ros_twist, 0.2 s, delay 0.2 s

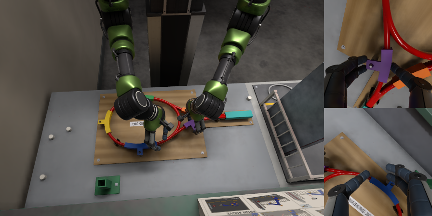R 421 -99 142, 44 15 -88, 70 -67 24, 34, tips 0 -26 145, 12 25 146, -12 25 147. L 326 60 53, 16 8 -98, -92 -36 -18, 46, tips 0 33 145, 12 -30 146, -12 -30 147. Base. Camera 630 -123 825, -46 5 -89, 7 100 2

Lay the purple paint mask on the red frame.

right_twist: {linear: {x: 0.000, y: 0.000, z: 0.000}, angular: {x: 0.00, y: 0.00, z: 0.00}}
right_gripper: {position: 0.034}
right_thumb: {thumb_x: 0.000, thumb_y: 0.000, thumb_z: 0.000}
right_index: {index_x: 0.000, index_y: 0.000, index_z: 0.000}
right_middle: {middle_x: 0.000, middle_y: 0.000, middle_z: 0.000}
left_twist: {linear: {x: -0.005, y: -0.003, z: -0.003}, angular: {x: 0.00, y: 0.01, z: 0.04}}
left_gripper: {position: 0.031}
left_thumb: {thumb_x: 0.000, thumb_y: 0.000, thumb_z: 0.000}
left_index: {index_x: 0.000, index_y: 0.000, index_z: 0.000}
left_middle: {middle_x: 0.000, middle_y: 0.000, middle_z: 0.000}
cmd_vel: {linear: {x: 0.000, y: 0.000}, angular: {z: 0.00}}
